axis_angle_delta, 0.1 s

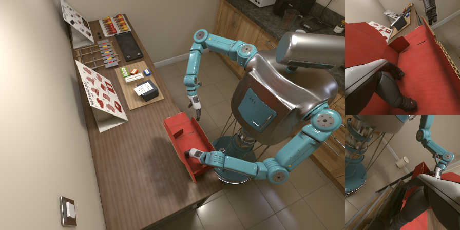R 347 -249 915, 17 -1 -99, 7 100 0, 96, tips 15 -12 123, 21 104 125, 5 106 126. L 507 20 897, 0 -1 -100, -44 90 -1, 70, tips 15 -3 124, 22 -89 125, 4 -87 125. Base. Camera 790 285 1897, -26 -49 -83, -88 48 -1

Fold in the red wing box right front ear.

right position: 3.5 -0.1 -0.7; rotation: -0.44 -0.15 -0.89 0.1; thumb: 0.0 0.0 0.0; index: 0.0 0.1 0.0; middle: 0.0 0.0 0.0
left position: -0.2 0.2 -1.2; rotation: 0.15 0.96 -0.24 0.4; gripper: 7.0; thumb: 0.0 -0.1 0.0; index: 0.0 0.0 0.0; middle: 0.0 -0.5 0.1
base: 0.0 0.0 0.0
